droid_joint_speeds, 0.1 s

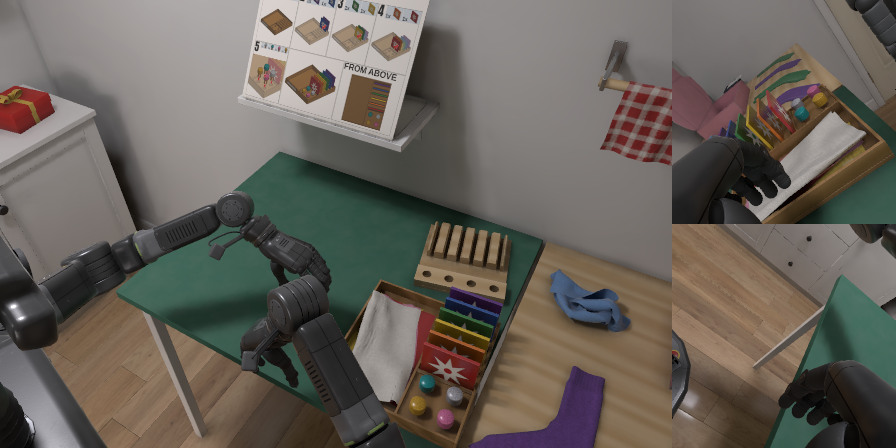R joints 66 14 -58 106 78 -96 -21, 364 31 143, 4 -20 -98, -22 95 -21, 70, tips 15 5 125, 21 89 126, 4 89 126, -13 90 122, -28 92 108. L joints 54 41 -42 88 95 -67 -45, 534 146 122, 8 -26 -96, -29 92 -28, 60, tips 14 -9 124, 21 -84 125, 4 -84 125, -12 -85 122, -28 -87 109. Torso joints 261. Base. Camera 101 -429 956, 50 55 -67, 72 -70 -3

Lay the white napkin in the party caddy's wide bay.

done
